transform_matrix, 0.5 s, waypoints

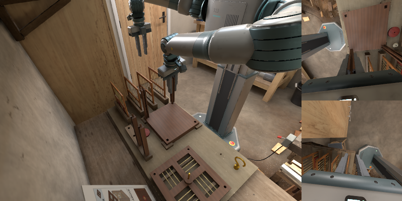R 472 -284 267, 1 0 -100, -100 -8 -1, 32. L 467 30 166, -12 -13 -98, 99 6 -12, 18. Base. Camera 826 526 623, -31 -69 -65, -87 48 -9
right matrix: 0.076 -0.997 0.006 0.472 -0.997 -0.076 0.002 -0.284 -0.002 -0.006 -1.000 0.267; gripper: 0.032
left matrix: -0.073 0.991 -0.116 0.467 0.989 0.057 -0.135 0.030 -0.127 -0.125 -0.984 0.166; gripper: 0.018
base: 0.000 0.000 0.000

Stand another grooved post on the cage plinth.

right matrix: 0.077 -0.997 0.005 0.472 -0.997 -0.077 0.002 -0.284 -0.001 -0.005 -1.000 0.267
left matrix: -0.067 0.998 -0.010 0.455 0.998 0.067 -0.014 0.016 -0.013 -0.011 -1.000 0.157; gripper: 0.000
